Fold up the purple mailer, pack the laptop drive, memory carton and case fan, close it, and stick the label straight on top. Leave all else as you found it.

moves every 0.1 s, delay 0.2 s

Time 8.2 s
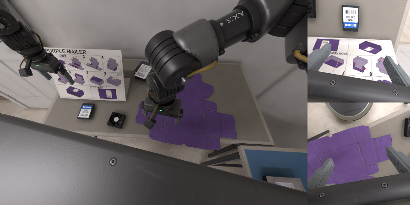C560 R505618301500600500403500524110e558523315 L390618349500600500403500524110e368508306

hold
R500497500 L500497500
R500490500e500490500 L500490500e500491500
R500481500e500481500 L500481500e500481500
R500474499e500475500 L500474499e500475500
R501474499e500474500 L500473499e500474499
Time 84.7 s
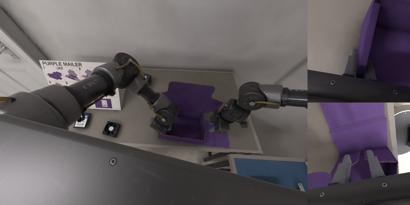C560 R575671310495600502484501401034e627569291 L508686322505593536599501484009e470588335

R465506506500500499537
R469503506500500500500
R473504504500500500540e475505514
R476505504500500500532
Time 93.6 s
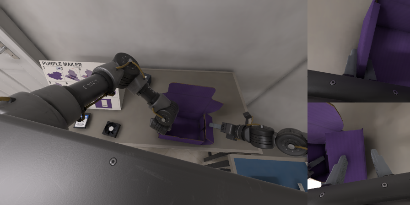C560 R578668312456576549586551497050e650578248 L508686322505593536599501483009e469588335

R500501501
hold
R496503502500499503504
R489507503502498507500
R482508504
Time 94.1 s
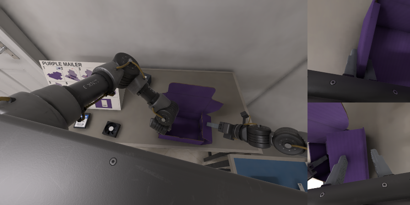C560 R576667312455575548585552498050e649578249 L508686322505593536599501483009e469588336

R478506504500500501500
R476504504498502493503
R476504504496503486500
R479504503496504481504
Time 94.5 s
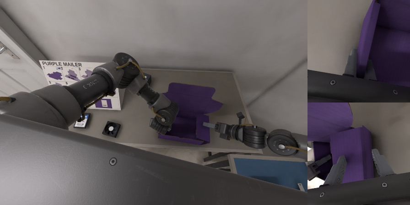C560 R570669314450571549582557500054e647582251 L508686322505593536599501483009e469588336

R483503502495504479500e476501550
R489506501495504478500
R494509502495505477500
R497514501496505478500
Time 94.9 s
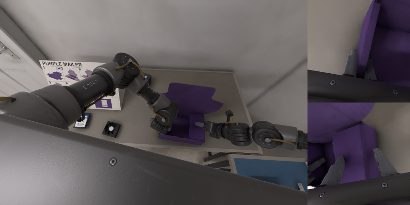C560 R562670314469582547592539493062e641585264 L508686322505593536599501483009e469588336

R499516501496505479500
R501516501497504482494
R504517502498503487500
R506517502499501493484
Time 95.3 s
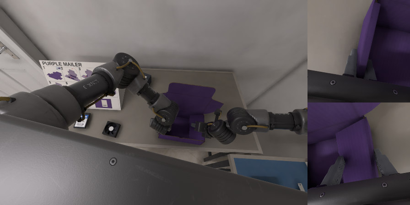C560 R560674314495590543598512486062e625585286 L508686322505593536599501483009e469588335

R508518500499501497500
R505518499499500500490
R505516500
R505512500500500501483
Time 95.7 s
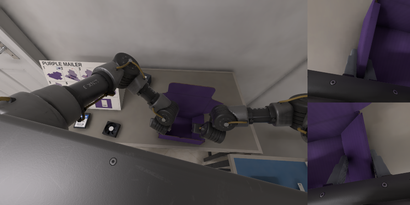C560 R562680314507590542599500484046e615589293 L508686322505593536599501484009e469588336

R506506500
R505504500500500501490
R505503500500500500490
R505502500501500500490
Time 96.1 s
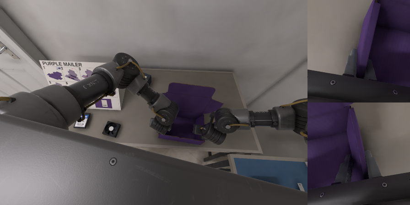C560 R564684314507591541599500483026e618590290 L508686322505593536599501484009e469588336

R504500500501500500490
R503500500501499500492
R501499501501499499493
R501499501501500499494e499497503
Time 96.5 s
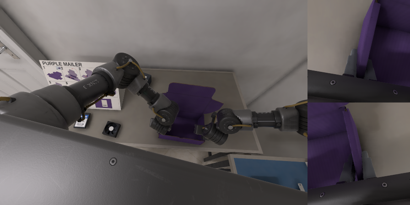C560 R566684313507591541598500483013e620589289 L508686322505593536599501484009e470588335

R500499501501500500495
R500500501500500500495
hold
hold
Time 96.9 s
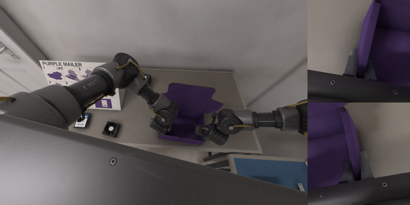C560 R566684313507591541599500483009e620588289 L508686322506593536599501483009e469589335

hold
hold
hold
hold
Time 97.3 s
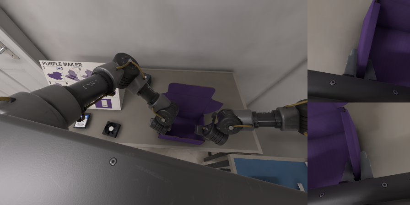C560 R566684313507591541599500483008e620588289 L508686322506593536599501483009e469588335

R499503501501500500507 L499508504505499501500
R499507501
R499510500
R499514500500501499507
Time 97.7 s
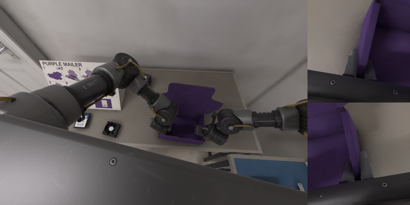C560 R566684313507591541599500484008e620588289 L508686322505593536599501484009e470589335

R498517500
R499518501
R499517501503500498507
R499515502504500498500
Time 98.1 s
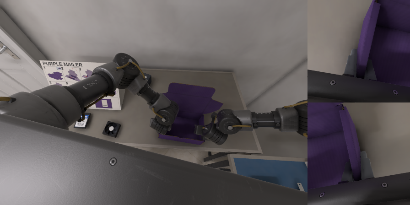C560 R567685313507591540599500483010e620589289 L509687322505593536599501484009e470589336

hold
hold
R499506503506500499510 L500503504506499499510
R499499503506500500522 L501499505507500499523
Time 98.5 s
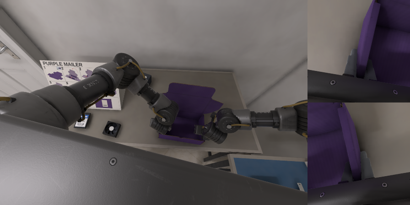C560 R567686313507592537599499483010e620590290 L509687322505593536599501484009e470589336

R499495504 L501496505506500499500
R499490502505500500500 L501491502504500499517
R497475496499500501500e498485509 L500475496498500500500e510476506
R497457491493500502506e496469519 L498456490492500501510e511453512
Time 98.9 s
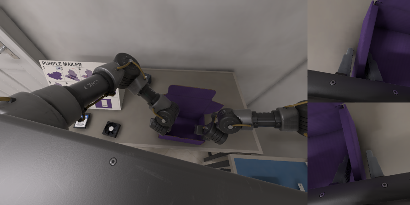C560 R566685312506592539599500483031e620589288 L508685322506592539599500483031e470588335

R501447488489502502500 L493447489489500502500e509436517
R508448486488506504507 L485451490487499503536e494441518
R522458485491516509500 L469467496487498503500
R537467485495527513508 L453482501488497502540
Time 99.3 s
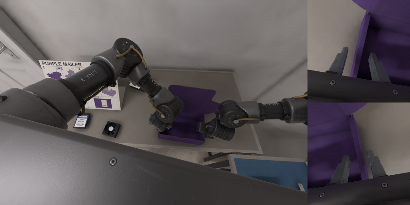C560 R565671310504594533599502483037e620579293 L508671319506595532599500483044e473574339

R546472484497534516500 L442492505490497501529
R547472486498536518507 L439495506491497501517
R544471488497536518500 L439498506492498501500
R540469491496535518505 L439501505493499501500e424497503
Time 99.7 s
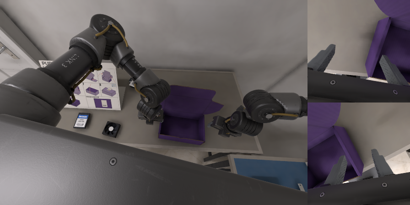C560 R577657304497597525588514454052e636566281 L492662319503598517599500486101e456563346

R534466495494536518500 L438502506493499501500e423495497
R529464500493536518504 L439502506493499501500
R524461504491535519500 L439502506493499501500
R521459506490534519504 L439501506494499501500e418501476
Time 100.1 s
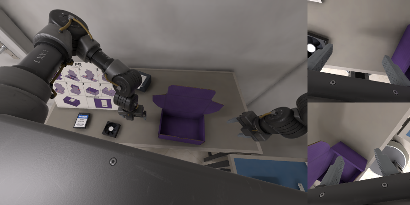C560 R593645301485596524551528419064e652558253 L469662322501600508599500488104e427561349

R519457508489534520500 L439501506494499501500e421502469
R518456509489535519503 L439502506494499501500e428498466
R518457509489534519500 L440502506494499501500e437493465
R518457509489534519504 L441502507494499501500e446491465
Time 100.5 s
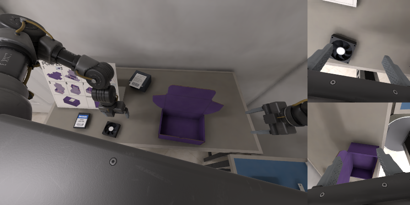C560 R601629302472593522502524403072e656551239 L446662324500600499599500490104e396561340

R519457510489534520500 L440501507494499501500e449497460
R517460509489532518500 L440501506494499501500
R512473506493522513500 L438501505494499501500
R504488503 L439502506494499501500
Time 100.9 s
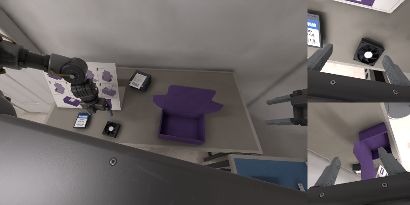C560 R608612306459588525454504411079e657547230 L423663327499600491600500491104e374559326

L442504507494499501500
L447508506495499501500
L463523504496500501500
L479536502
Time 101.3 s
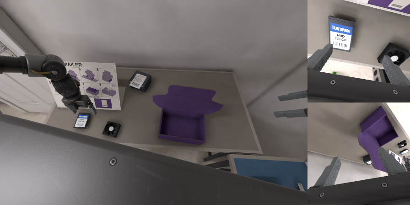C560 R612605308454584528438492422079e657546228 L400664329499599483600500492104e362558314

L492531501
hold
hold
hold
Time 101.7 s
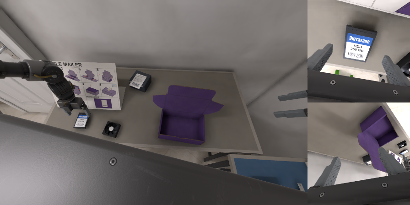C560 R611606308454585528438493422079e657546228 L389674330498598479600500492104e362562313

hold
hold
hold
L500500501
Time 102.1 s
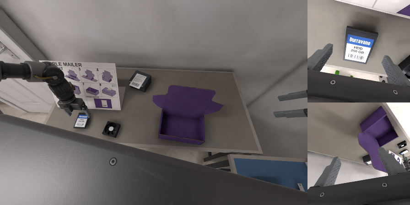C560 R611606308454584528438493422079e657546228 L389675330498598479600501492104e362562314

hold
hold
hold
hold
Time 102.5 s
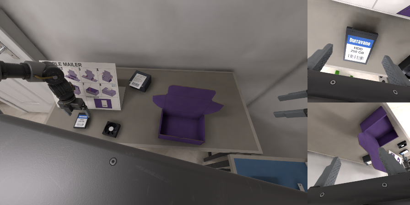C560 R611606308454585528438493422079e657546228 L389675330498598479600501492104e362562313

L500512501500499500500
L500524502500498500500
L500527501
L499521501
L499512500
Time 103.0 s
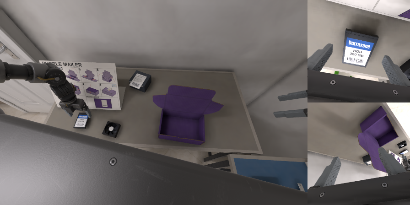C560 R611606308454585528438493422079e657546228 L389679330498598479600501494104e363565315

L500505499
hold
L501500500500500500495
hold
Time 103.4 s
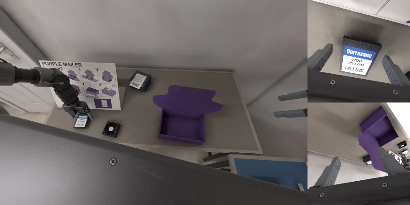C560 R611606308454585528438493422079e657546228 L389684330498598479600501494104e365568316

hold
L499500500500500500495
hold
L500500499500500500495
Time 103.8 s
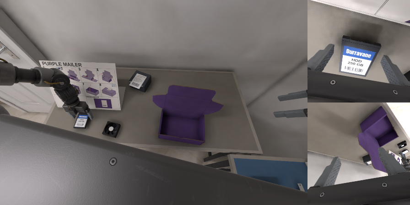C560 R611606308454585528438493422079e657546228 L389685331498598479600501494099e365568316

hold
L500500500500500500495
hold
L500500500500500500495
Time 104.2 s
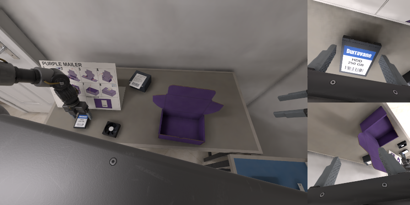C560 R611606308454585528438493422079e657546228 L389685330498598479600501494090e365568316

hold
L500500500500500500495
hold
L500500500500500500495
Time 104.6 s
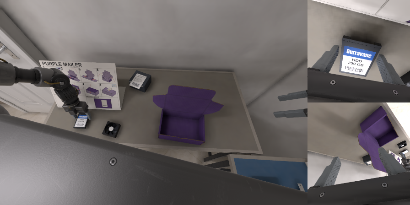C560 R611606308454585528438493422079e657546228 L389685330498598479600501494080e365568316

hold
L500499500500500500495
hold
L500500500500500500495
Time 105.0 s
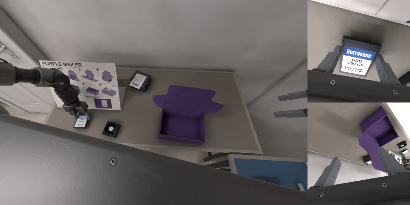C560 R611606308454585528438493422079e657546228 L389685331498598479600501494070e365568316

hold
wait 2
L500480499500500499500
L501461499
R500499499 L505449499500497499500
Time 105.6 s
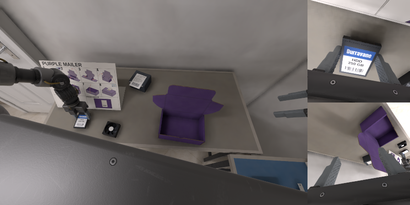C560 R611606308454585528438493422079e657546228 L389684330498598479600501494070e365568316

L514453497500494500500
L530466496500487500500
L546481495499480500500
L557493494499475500500
